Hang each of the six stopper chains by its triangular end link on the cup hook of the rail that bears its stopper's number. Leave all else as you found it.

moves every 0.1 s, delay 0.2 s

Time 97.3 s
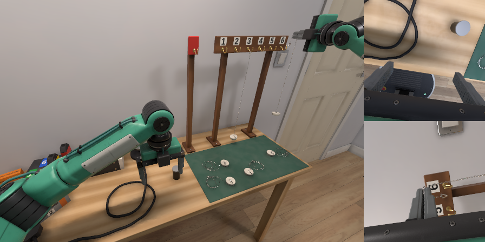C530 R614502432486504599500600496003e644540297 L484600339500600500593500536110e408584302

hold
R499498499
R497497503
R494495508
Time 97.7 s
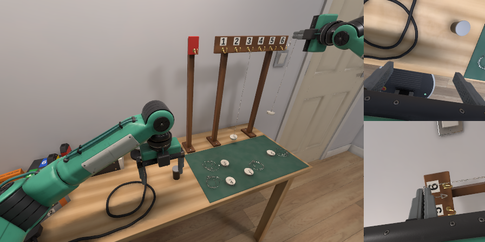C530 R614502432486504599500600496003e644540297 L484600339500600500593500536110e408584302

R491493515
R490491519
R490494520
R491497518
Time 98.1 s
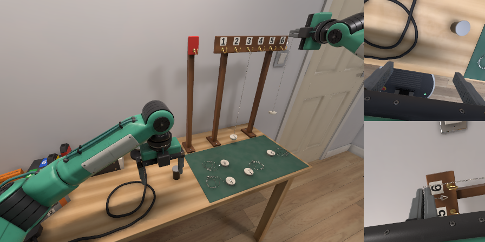C530 R612501438486504599500600496003e641535299 L484600339500600500593500536110e408584302

R493498514
R495498510501500501500
R497499506
hold
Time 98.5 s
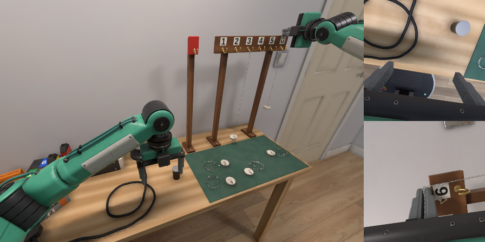C530 R609500445486504599500600496003e636528304 L484600339500600500593500536110e408584302

R499498499
R499498499
hold
R499498499
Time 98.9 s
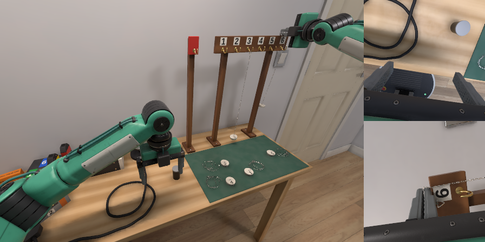C530 R609500447486503599500600496003e634527306 L484600339500600500593500536110e408584302

hold
R498499499
hold
R499499497
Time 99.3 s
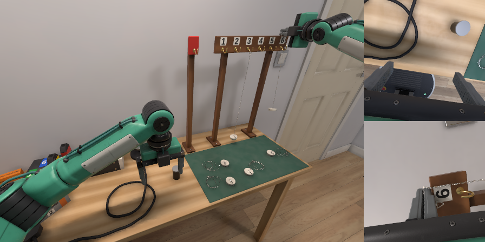C530 R609500447486503599500600496003e634527306 L484600339500600500593500536110e408584302

R502498492
R504498485
R506498479
R507498477
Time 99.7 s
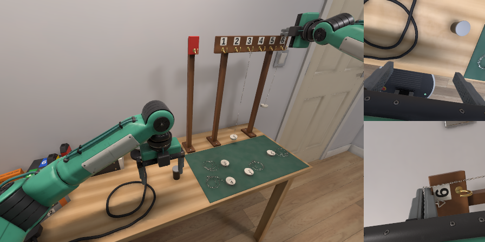C530 R609500445486504599500600496003e635527305 L484600339500600500593500536110e408584302

R507501477
R507503478
R506503482
R504502487
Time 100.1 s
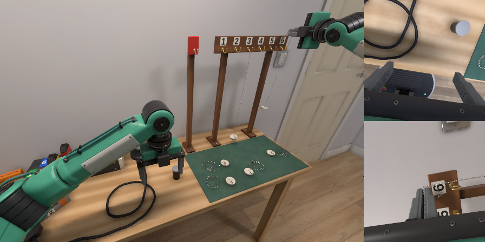C530 R612500438486503599500600497003e641533300 L484600339500600500593500536110e408584302

R501501493
hold
hold
hold
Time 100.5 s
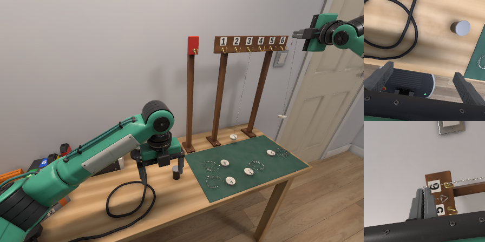C530 R614502432486503599500600496003e644539297 L484600339500600500593500536110e408584302

hold
hold
hold
hold
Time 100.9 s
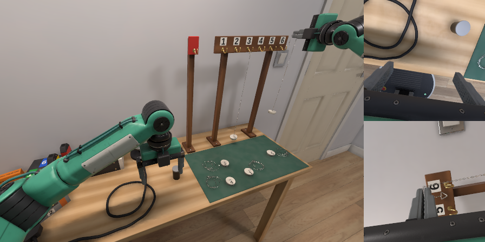C530 R614502433486504599500600496003e644539297 L484600339500600500593500536110e408584302

hold
hold
hold
hold
